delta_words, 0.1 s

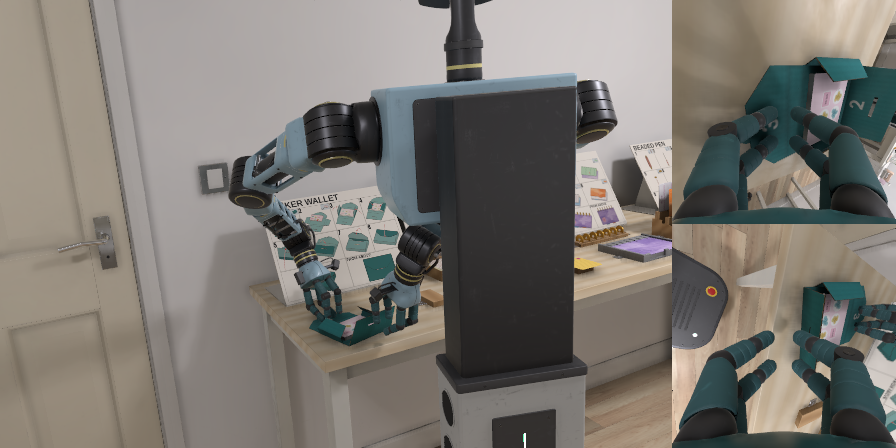R 76 493 1153, -30 88 37, -55 -48 68, 18, tips 18 -17 131, 19 17 131, -19 17 131, -19 -17 131. L -59 527 1320, 34 84 -42, 53 -54 -65, 12, tips 19 14 131, 19 -14 131, -19 -14 131, -19 14 131. Base. Camera 1350, -2 22 97, 100 8 0

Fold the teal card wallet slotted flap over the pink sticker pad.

R left 7 down 27 away 9 tipaway 0 open 1t500499500i500501500m500501500r500499500 L down 4 near 1 tipaway 0 open 9t500500500i500491502m500491503r500500500 B500500500
